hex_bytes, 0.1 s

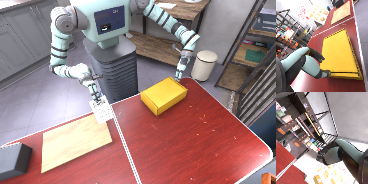R -202 450 362, 39 57 -72, 28 -82 -50, 0, tips 13 34 104, 18 42 105, 3 44 104. L 204 508 555, -4 100 0, 34 1 94, 36, tips 13 -15 104, 18 -63 105, 4 -64 105. Base. Camera 636, -3 75 66, 100 5 0

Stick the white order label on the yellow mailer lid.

92D82C84E80081F7DBFFF8008008008008008008008008007E87F58097FC7F183E8E1800800800800800800800800800800800800
